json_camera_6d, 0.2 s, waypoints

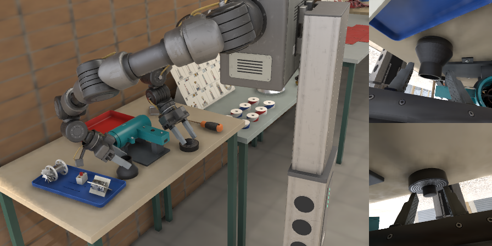R 14 59 1591, 56 82 -12, 66 -35 66, 50. L -204 126 1432, 71 50 50, -32 -40 86, 64. Base. Camera 791, -4 -90 -44
{"right": {"position": [0.014, 0.059, 1.591], "rotation": [-0.499, 0.453, 0.739, 0.660, -0.354, 0.663], "gripper": 0.050}, "left": {"position": [-0.204, 0.126, 1.432], "rotation": [-0.632, 0.765, 0.123, -0.322, -0.403, 0.857], "gripper": 0.064}, "base": [0.000, 0.000, 0.000]}

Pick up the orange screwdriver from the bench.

{"right": {"position": [0.007, 0.044, 1.593], "rotation": [-0.507, 0.444, 0.739, 0.660, -0.352, 0.664], "gripper": 0.056}, "left": {"position": [-0.204, 0.126, 1.432], "rotation": [-0.631, 0.766, 0.123, -0.322, -0.403, 0.857], "gripper": 0.064}, "base": [0.000, 0.000, 0.000]}
